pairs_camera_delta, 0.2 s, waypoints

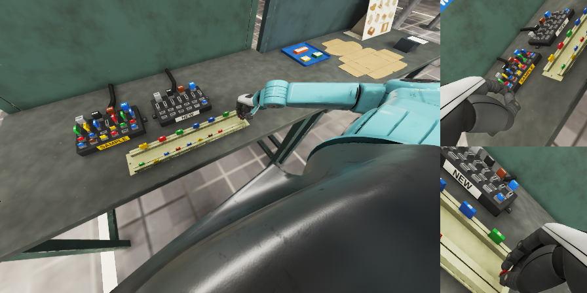R 97 -135 649, -3 48 87, -47 -78 41, 1, tips 16 39 125, 23 56 126, 6 54 126. L -428 162 240, 0 54 84, 21 82 -53, 0, tips 33 -78 95, 29 -110 121, 6 -40 64. Base. Camera 528, 0 -54 -84

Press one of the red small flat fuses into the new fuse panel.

R: position x=-39 y=-15 z=-5 rotation rx=+0.1 ry=+0.0 rz=+0.1 grip=-1 thumb thumb_x=+1 thumb_y=+13 thumb_z=-4 index index_x=+0 index_y=-7 index_z=-3 middle middle_x=-1 middle_y=-6 middle_z=-2 | L: position x=+0 y=+0 z=+0 thumb thumb_x=+0 thumb_y=+0 thumb_z=+0 index index_x=+0 index_y=+1 index_z=+0 middle middle_x=+0 middle_y=+0 middle_z=+0
